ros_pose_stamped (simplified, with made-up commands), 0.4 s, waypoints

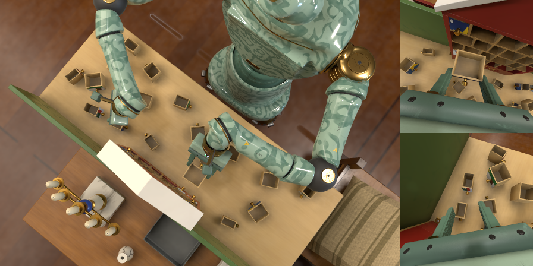R 604 -275 139, 27 -40 -87, -81 -58 1, 52. L 571 80 250, 56 5 -83, 9 -100 0, 59. Base. Camera 569 84 1335, -8 -6 -100, -62 79 0
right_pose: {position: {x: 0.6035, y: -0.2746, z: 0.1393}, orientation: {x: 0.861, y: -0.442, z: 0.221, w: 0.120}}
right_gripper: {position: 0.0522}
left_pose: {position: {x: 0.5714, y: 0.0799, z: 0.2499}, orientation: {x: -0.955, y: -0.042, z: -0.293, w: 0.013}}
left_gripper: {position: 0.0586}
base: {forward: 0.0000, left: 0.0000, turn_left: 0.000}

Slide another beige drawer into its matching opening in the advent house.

right_pose: {position: {x: 0.6336, y: -0.3285, z: 0.0901}, orientation: {x: 0.763, y: -0.575, z: 0.237, w: 0.174}}
left_pose: {position: {x: 0.6046, y: 0.0687, z: 0.2648}, orientation: {x: -0.955, y: -0.001, z: -0.297, w: 0.001}}
left_gripper: {position: 0.0487}
base: {forward: -0.0001, left: 0.0000, turn_left: 0.000}
